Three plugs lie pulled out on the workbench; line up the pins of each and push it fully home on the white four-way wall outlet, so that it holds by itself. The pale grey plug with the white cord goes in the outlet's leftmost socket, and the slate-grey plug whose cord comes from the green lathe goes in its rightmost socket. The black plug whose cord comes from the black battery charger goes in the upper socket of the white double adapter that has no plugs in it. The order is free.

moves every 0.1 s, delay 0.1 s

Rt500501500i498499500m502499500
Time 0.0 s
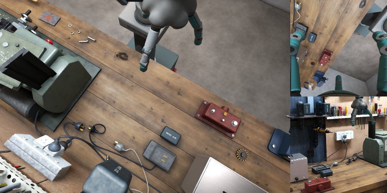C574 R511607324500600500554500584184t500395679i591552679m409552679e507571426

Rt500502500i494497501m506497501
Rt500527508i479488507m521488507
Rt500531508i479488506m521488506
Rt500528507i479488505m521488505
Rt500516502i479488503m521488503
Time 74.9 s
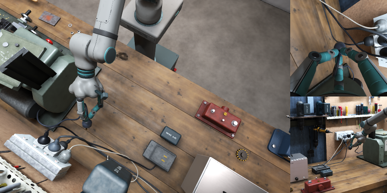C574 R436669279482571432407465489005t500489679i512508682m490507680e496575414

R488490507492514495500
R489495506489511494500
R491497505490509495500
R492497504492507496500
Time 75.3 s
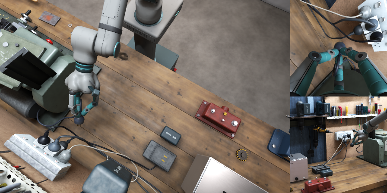C574 R431665282474563427404474511005t500489679i512508682m490507680e497574418

R494498503493506496500
R494497502494505497500e502507507
R495498501495504498500e503514510
R495498501496504498500e503516510
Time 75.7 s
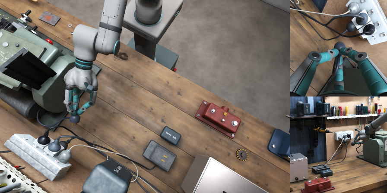C574 R429664283471557423404481521005t500489679i512508682m490507680e498577420

R496499502496504497500e503517510
R496499502495504497500e503517510
R496499502495504498500e503517510
R495499502495504497500e503519510
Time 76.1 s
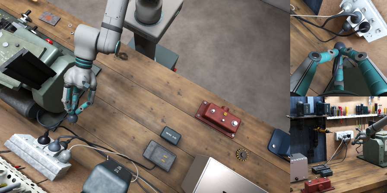C574 R427664283469553421405487528005t500489679i512508682m490507680e499585424

R494498502494505496500e503524511
R493498501492505496500e504529512
R494499501493504496500e504527511
Re502515506
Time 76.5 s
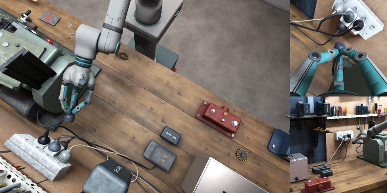C574 R425663283467547418407496535005t500489679i512508682m490507680e501596428

R499500501499501500500
Re500501502
Re500498501
Re500496500
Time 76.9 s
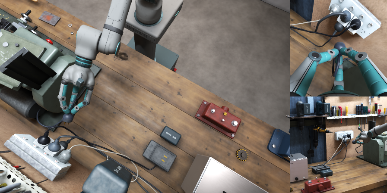C574 R424662284466545417407497537005t500489679i512508682m490507680e501598429

Re500496500
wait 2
R491496498494503496500
R482493495488507493500
R480493495486507492500
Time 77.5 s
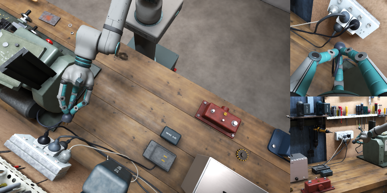C574 R421662283465541416408503540005t500489679i512508682m490507680e500598427

R481494495485507492500
R484496495485507492500
R487496495486507492500
R489496494486506492500e495501489
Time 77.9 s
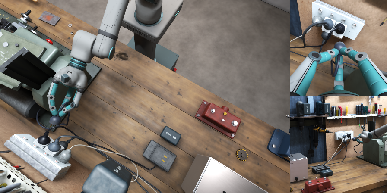C574 R414659280460527412415525546005t500489679i512508682m490507680e498600423

R491497494485506492500e495501488
R494498494485506492500
R495498494485506492500
R493500494486506491500
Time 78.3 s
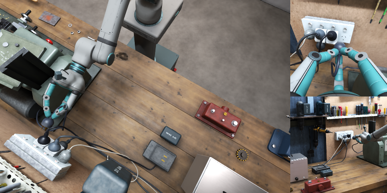C574 R410657277455512412423546545005t500489679i512508682m490507680e496602418

R492500493487506492500
R492500490492504496500
R492500488497501499500
R493499489
